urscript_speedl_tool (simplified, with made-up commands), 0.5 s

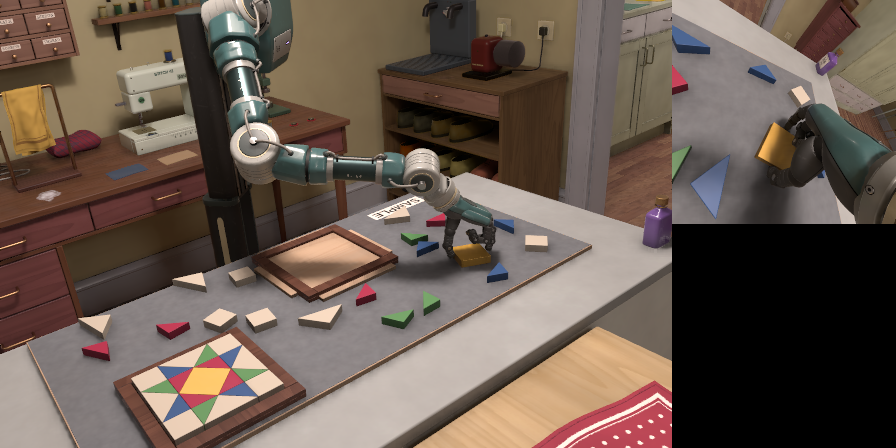R 223 634 1176, 0 100 1, 98 0 21, 45, tips 15 6 122, 15 88 122, 6 43 74, -10 41 66, -21 39 59. Base. Camera 664, -4 42 90, 100 9 0

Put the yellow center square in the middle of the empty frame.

speedl(in_tool([0.001, 0.000, 0.011, 0.00, 0.00, 0.00]), a=5)
rq_move(143)
set_thumb([-0.001, 0.006, -0.010])
set_index([0.000, -0.010, -0.016])
set_middle([0.000, 0.000, 0.000])
set_ring([0.000, 0.000, 0.000])
set_little([0.000, 0.000, 0.000])
set_base([0.000, 0.000, 0.000])
